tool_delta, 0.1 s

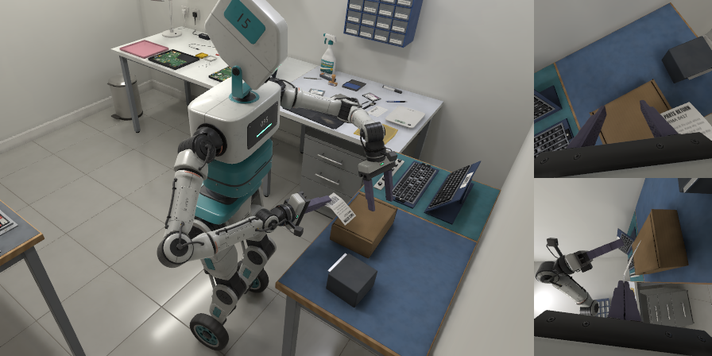R 226 908 1066, 81 15 57, -23 97 7, 0. L 419 919 1074, 21 94 -26, -83 3 -56, 78. Base. Camera 1900, 1 61 79, 100 -2 0

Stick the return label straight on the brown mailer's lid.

R487507549503495501499 L512495502505498482500 B500500500
